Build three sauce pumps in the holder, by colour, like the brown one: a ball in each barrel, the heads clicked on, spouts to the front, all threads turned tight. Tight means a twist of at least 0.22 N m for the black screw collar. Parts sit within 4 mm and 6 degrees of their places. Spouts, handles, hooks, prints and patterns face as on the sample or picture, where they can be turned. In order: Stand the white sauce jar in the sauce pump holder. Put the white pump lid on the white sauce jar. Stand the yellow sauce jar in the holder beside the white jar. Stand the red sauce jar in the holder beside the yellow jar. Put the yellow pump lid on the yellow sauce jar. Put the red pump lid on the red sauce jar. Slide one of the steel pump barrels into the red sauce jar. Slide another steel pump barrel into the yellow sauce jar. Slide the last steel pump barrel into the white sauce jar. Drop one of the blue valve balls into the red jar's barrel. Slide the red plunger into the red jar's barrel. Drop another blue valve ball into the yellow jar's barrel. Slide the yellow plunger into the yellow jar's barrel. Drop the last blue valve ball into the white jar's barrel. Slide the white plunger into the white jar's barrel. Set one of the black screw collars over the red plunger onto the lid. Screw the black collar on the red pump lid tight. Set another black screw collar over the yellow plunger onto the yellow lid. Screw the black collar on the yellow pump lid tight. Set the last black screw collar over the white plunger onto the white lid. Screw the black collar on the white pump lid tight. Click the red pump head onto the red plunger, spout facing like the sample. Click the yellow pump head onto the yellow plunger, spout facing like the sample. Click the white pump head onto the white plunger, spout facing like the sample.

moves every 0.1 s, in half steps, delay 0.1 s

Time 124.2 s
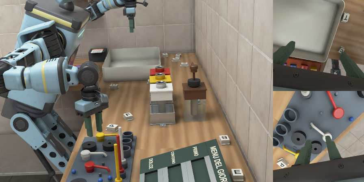C519 R454645553500600500432500427034e376590562 L490600803500600500497500400110e434576845

R441524423500518500500e463508517
R445524430500518500500e470504513
R458518448500512500500e482504509
R473510464500508500500
R489504482
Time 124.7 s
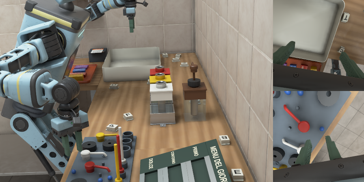C519 R440651535500600500422500437034e369591565 L490600803500600500497500400110e434576845

hold
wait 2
R500500500
R500502500
R502514499
R504528499
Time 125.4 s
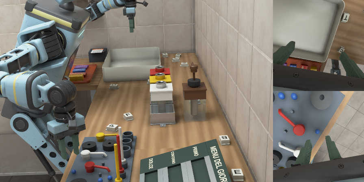C519 R440652534500600500422500438034e369591565 L490600803500600500497500400110e434576845

R504544499
R504556499e512508497
R503552497e512510497
R502540499e506506498
R500528500498500501500e504502499
